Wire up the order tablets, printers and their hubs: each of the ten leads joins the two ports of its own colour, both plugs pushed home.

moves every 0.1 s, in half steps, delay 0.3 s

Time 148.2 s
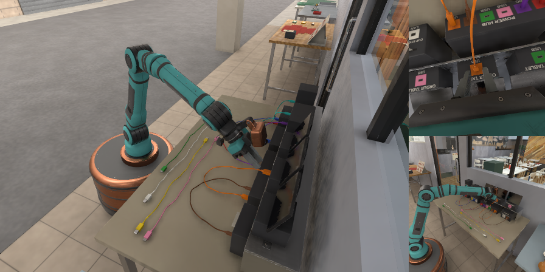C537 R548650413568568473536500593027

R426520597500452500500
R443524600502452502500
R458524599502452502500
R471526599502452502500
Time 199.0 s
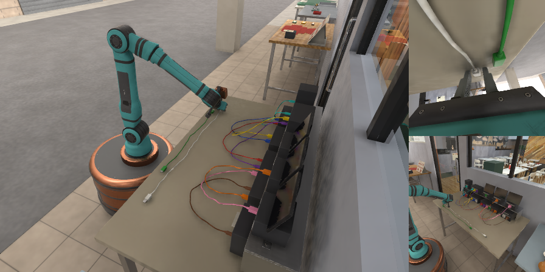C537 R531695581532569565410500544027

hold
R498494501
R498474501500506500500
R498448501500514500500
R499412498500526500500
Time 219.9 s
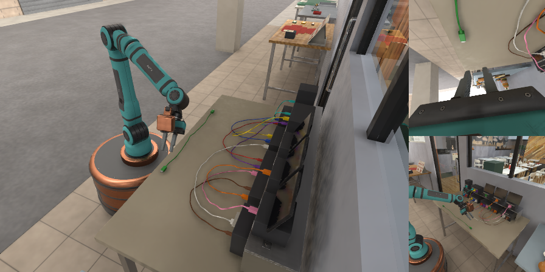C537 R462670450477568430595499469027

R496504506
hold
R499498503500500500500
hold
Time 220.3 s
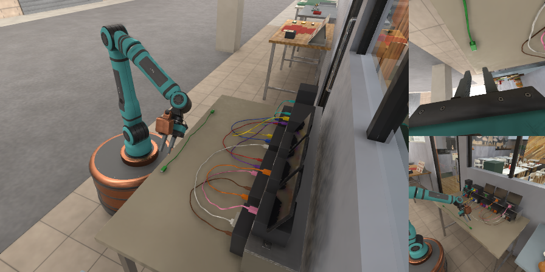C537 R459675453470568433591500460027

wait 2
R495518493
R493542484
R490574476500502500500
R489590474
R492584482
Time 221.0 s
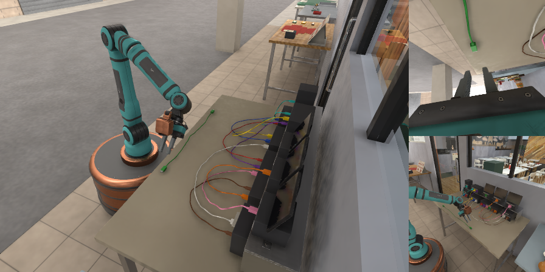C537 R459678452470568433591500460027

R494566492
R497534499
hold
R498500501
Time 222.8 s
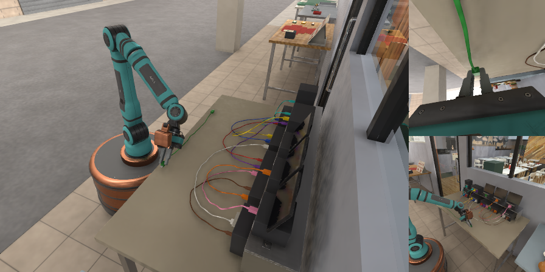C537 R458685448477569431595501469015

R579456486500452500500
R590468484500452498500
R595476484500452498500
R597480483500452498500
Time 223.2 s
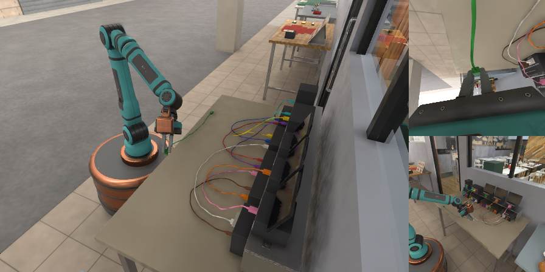C537 R464669447497568427600501497015

R597484484500454498500
R596484483499454498500
R597486483499452497500
R597486483501452498500
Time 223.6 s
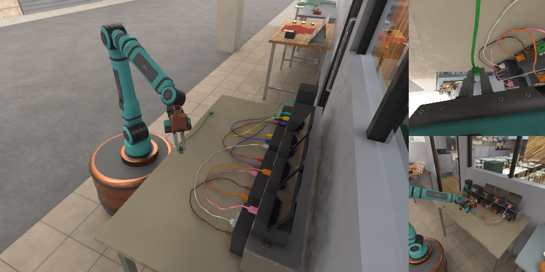C537 R483664443521568430595501530015

R596486485501452498500
R597486485501452498500
R598486485500452500500
R600488485500452500500
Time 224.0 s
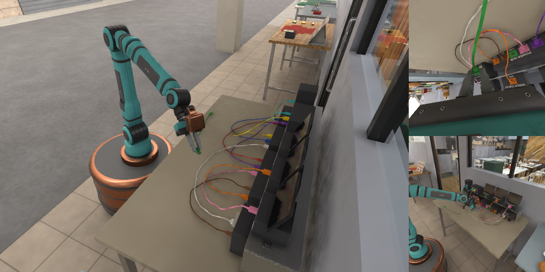C537 R499662440538568438585500553015

R603494484501452499500
R609502482500452497500
R608524476500460497500
R602550470501472497500
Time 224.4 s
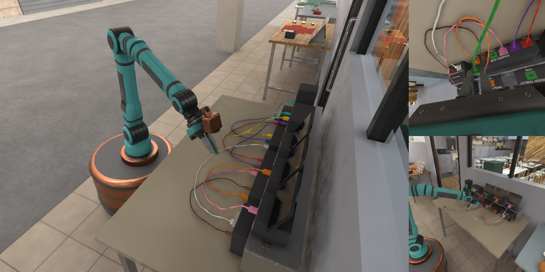C537 R518659437556569453563501577015

R584564469502484499500
R562556475
R536534487
R516516497
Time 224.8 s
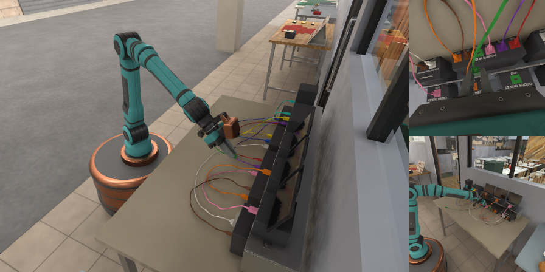C537 R537665431565568467545500590015

R504504500
hold
hold
hold
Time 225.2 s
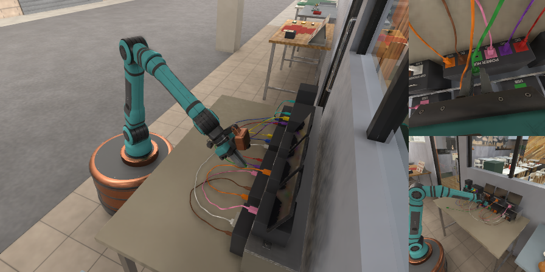C537 R544671429566568469543500590015

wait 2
R504520500499498498500
R512546497
R515568495
R515568495
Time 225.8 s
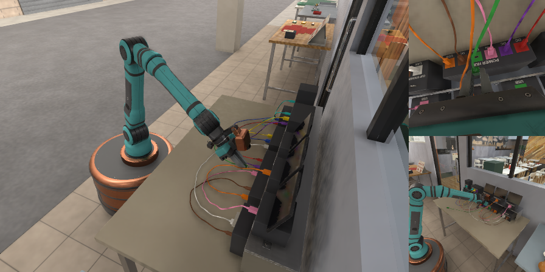C537 R544672428566568469543500590015

R514554496
R514540496
R515524495
R515508495
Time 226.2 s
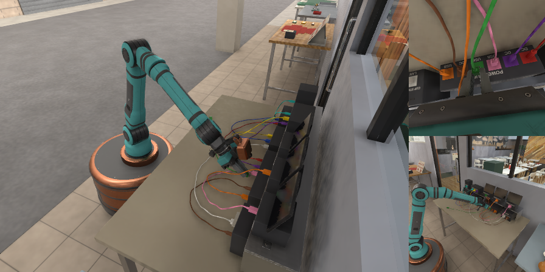C537 R547684427567568469542500591015

R518500492
R520498491
R524498489
R524494491
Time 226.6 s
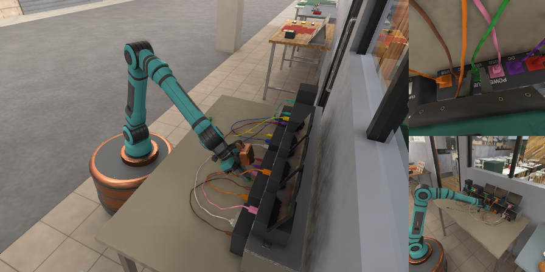C537 R549687426567568469542500591015

R523496492
R522496490
hold
hold
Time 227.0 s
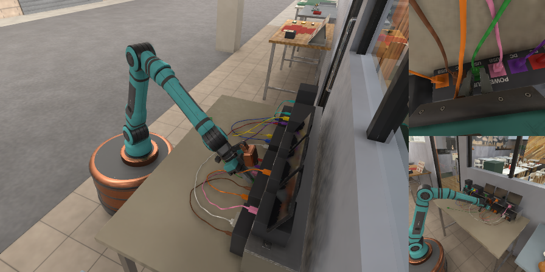C537 R553688425566569470542500591015

R504496498
R496496502
hold
R497496503
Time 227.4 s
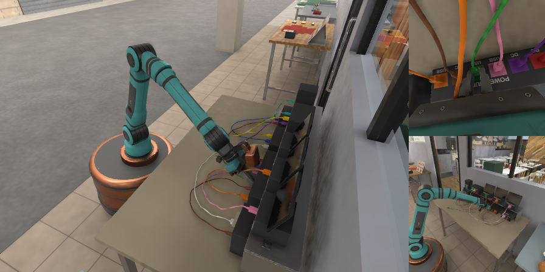C537 R554687424566569470542500591015

R497496503
hold
hold
hold
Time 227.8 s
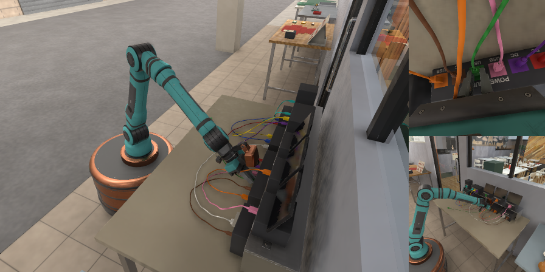C537 R554688424567568469542500591015

hold
R497496503500500500512
hold
hold
hold
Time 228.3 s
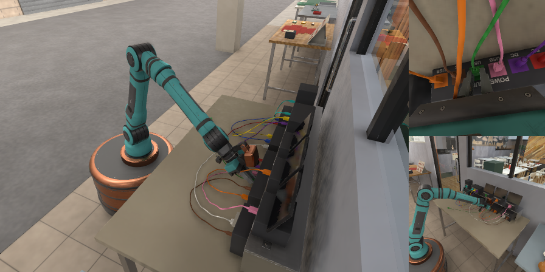C537 R554688424567568469542500591018

R491490504
R476474511
R456452520499496498500
R435428532499490498500
R421414538500480500500
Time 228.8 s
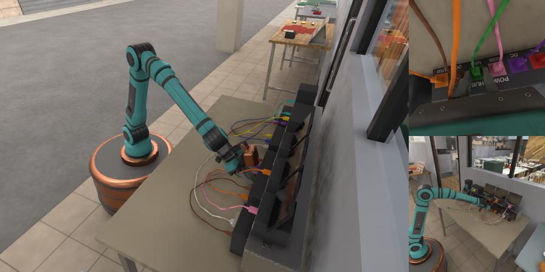C537 R552686425567568469542500591027

R416404543500470500500
R417408546500462500500
R424418551500456500500
R434432562501454502500
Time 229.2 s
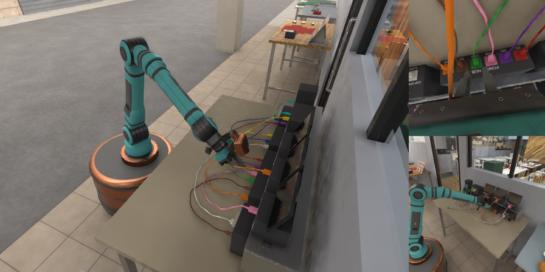C537 R541675430569567474535500594027

R447450572500454502500
R462468582500454502500
R473486588500452500500
R483498592502452500500
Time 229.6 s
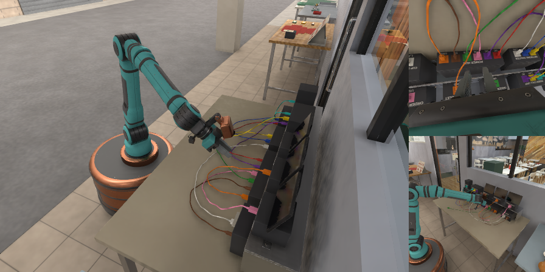C537 R527660441573568495506501600027

R486502597502452500500
R486504599502452500500
R487504598500452500500
R487506596502454501500
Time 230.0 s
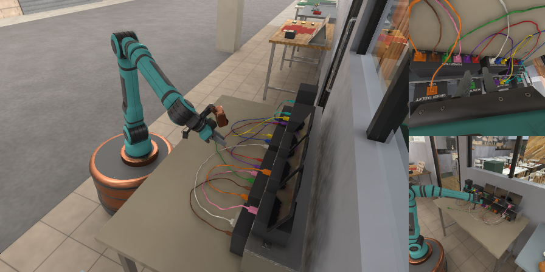C537 R524659454572568514481501598027

R488506596502454501500
R488506599502452501500
R488504599500452500500
R486504597500452500500
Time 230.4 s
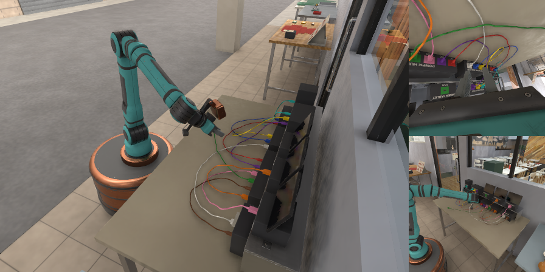C537 R521660474564568536451500587027

R487504599502454501500
R487506596501454501500
R489508597500452503500
R487506597500452500500
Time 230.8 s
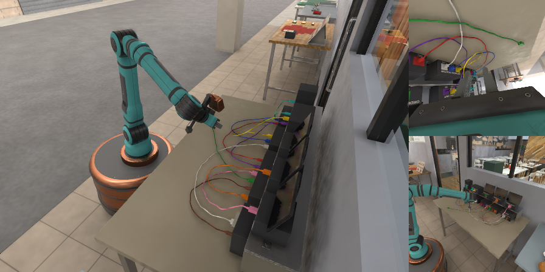C537 R519661491552568552428501570027

R487506598500452500500
R487504597501454502500
R486506598501454502500
R488506597501452502500
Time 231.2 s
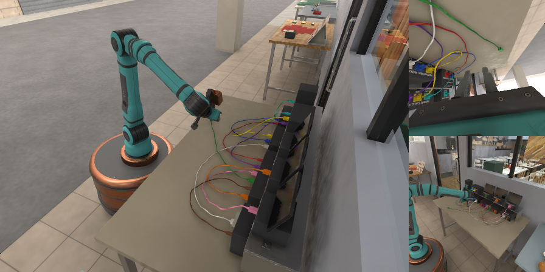C537 R517662508535568565411501546027

R485506596500452500500
R488504594500454500500
R487504592500456500500
R488502582500460502500
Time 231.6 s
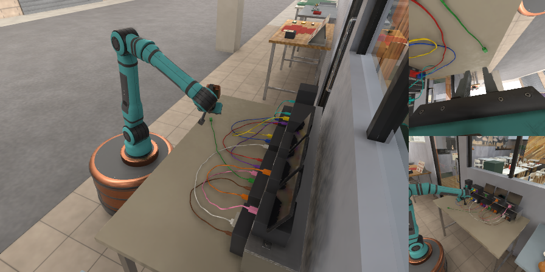C537 R515664524514568572402500519027

R489502563500470502500
R494500540502480500500
R497500520
hold
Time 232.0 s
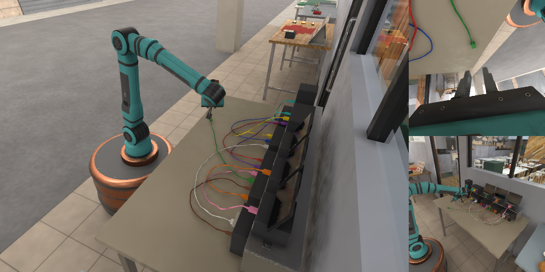C537 R513665538498569573400500497027

R498498502500500500500
R498498502
hold
hold
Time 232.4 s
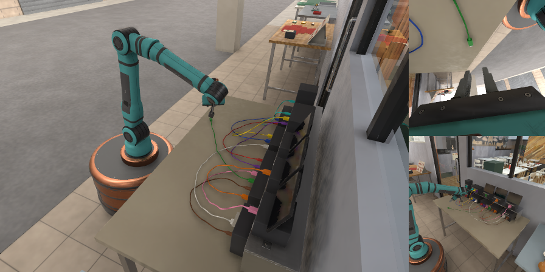C537 R512665541493568573400500490027

hold
R499516512
R500538522500502500500
R502570538500504500500
R503592549
R504606551500504500500
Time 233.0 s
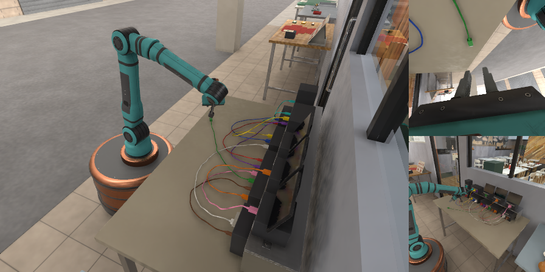C537 R512667542493568573400500491027

R502608544500504500500
R502590528
R499564516
R500534506
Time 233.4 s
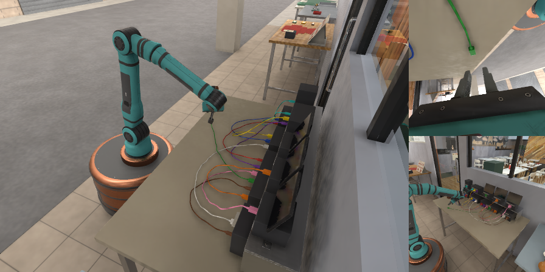C537 R513683550495568573400500493027

R498514502
hold
hold
hold
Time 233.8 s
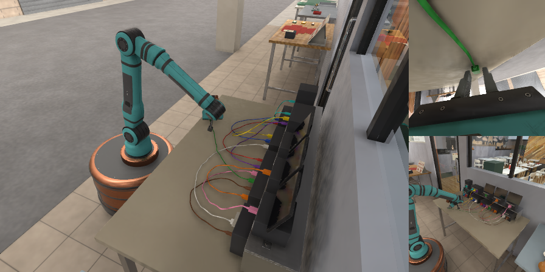C537 R514695553495568573400500494027

R498496500498500500473
hold
hold
R500498502
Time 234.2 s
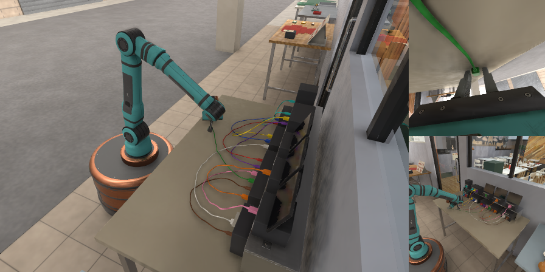C537 R513695553495568573400500494018

R500488502500502500500
R500468500500504500500
R505444488500512500500
R514426471500524500500
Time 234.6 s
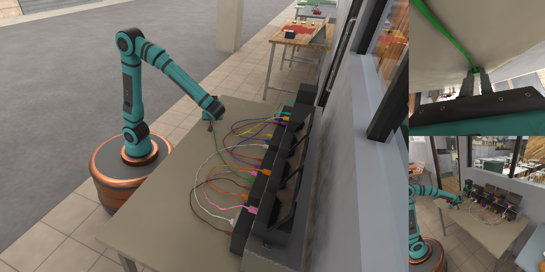C537 R513694553496568573400500494015

R522422455500534500500
R528428444500540498500
R530438438500544498500
R532444435500546498500
